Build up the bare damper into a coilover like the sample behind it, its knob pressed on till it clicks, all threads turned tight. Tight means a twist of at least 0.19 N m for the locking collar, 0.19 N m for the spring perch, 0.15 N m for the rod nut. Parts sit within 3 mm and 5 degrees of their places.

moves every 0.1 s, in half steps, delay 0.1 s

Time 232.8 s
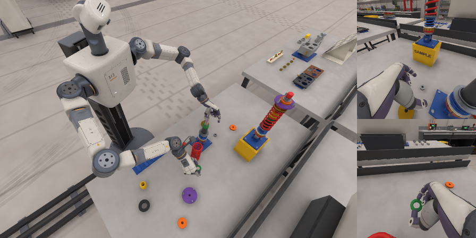C553 R534722334556582514525500403018t517523607i517569608m506544568r490541561l479541555e432660313 L561718411501582442400500499048t515496624i515410626m506456574r490460566l479461559e511667517

R513374554500480500500e512434490
R516372559500480500500e517430496
R515372561500480500500
R515374563500482500500
R514378565500482500500e524438511
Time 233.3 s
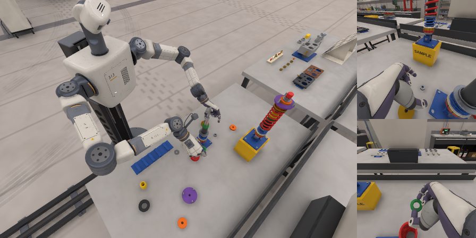C553 R537691348553582523540499408018t517523607i517569608m506544568r490541561l479541555e435644311 L561718411501582442400500499048t515496624i515410626m506456574r490460566l479461559e511667517

R517380571502482500500e531436517
R519382574500482500500e533434526
R517386580500484502500
R520388584500486500500
R521400593502488500500
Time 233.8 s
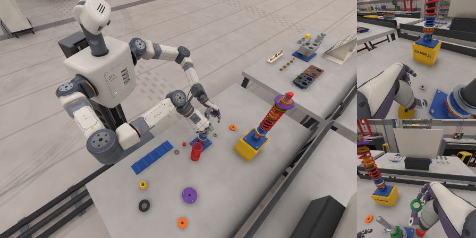C553 R541662366549582530553500415018t517523607i517569608m506544568r490541561l479541555e442629316 L561718411501582442400500499048t515496624i515410626m506456574r490460566l479461559e511667517

R520418595500490500500e547452555
R517456582500492500500e540466550
R513496560
R508538530
R504558509
